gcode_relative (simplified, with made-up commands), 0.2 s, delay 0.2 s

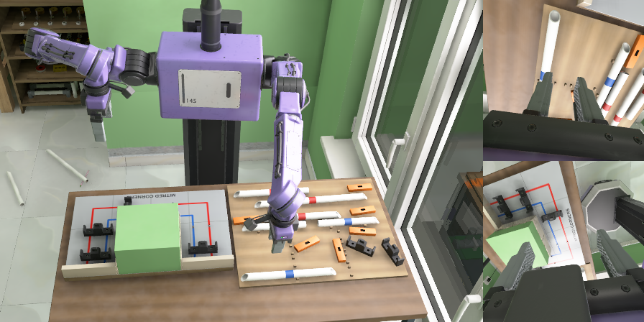R 384 -289 332, 0 0 -100, -100 0 0, 94. L 639 202 146, -12 -4 -99, -98 -15 13, 33. Base. Camera 1578 57 1349, -72 3 -69, 0 100 4

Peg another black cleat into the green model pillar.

T2 G91 G1 X-6.2 Y7.6 Z-10.0 A-4.1 B-0.4 C-16.7 S32.7
